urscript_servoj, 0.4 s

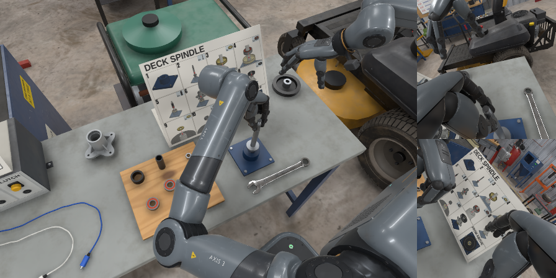R joints 36 93 -26 123 -96 60 -155, 482 -199 247, 1 0 -100, 94 35 1, 96, tips 17 -13 122, 29 106 123, 6 107 125, -18 107 121. L joints 47 34 -36 111 86 -87 -5, 461 -19 186, -31 1 -95, -16 99 6, 1, tips 18 -33 123, 24 -56 125, 6 -45 64, -14 -43 56. Torso joints 728. Base. Camera 183 351 822, 43 -30 -85, -59 -81 -1
servoj([0.6359, 1.6183, -0.4551, 2.1425, -1.6773, 1.0437, -2.6970]) # right
rq_move(0) # right
set_thumb([0.017, -0.013, 0.122]) # right
set_index([0.029, 0.106, 0.123]) # right
set_middle([0.006, 0.107, 0.125]) # right
set_ring([-0.018, 0.107, 0.121]) # right
servoj([0.8170, 0.6017, -0.6326, 1.9388, 1.5074, -1.5204, -0.0893]) # left
rq_move(252) # left
set_thumb([0.018, -0.033, 0.123]) # left
set_index([0.024, -0.056, 0.125]) # left
set_middle([0.006, -0.045, 0.064]) # left
set_ring([-0.014, -0.043, 0.056]) # left
set_torso([0.728])
set_base([0.000, 0.000, 0.0000])

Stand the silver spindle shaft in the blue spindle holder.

servoj([0.6344, 1.6197, -0.4547, 2.1431, -1.6768, 1.0422, -2.6973]) # right
servoj([0.7910, 0.6056, -0.6359, 1.9395, 1.4943, -1.4965, -0.1179]) # left
rq_move(255) # left
set_thumb([0.024, -0.056, 0.114]) # left
set_index([0.022, -0.034, 0.114]) # left
set_middle([0.006, -0.045, 0.063]) # left
set_ring([-0.013, -0.043, 0.056]) # left
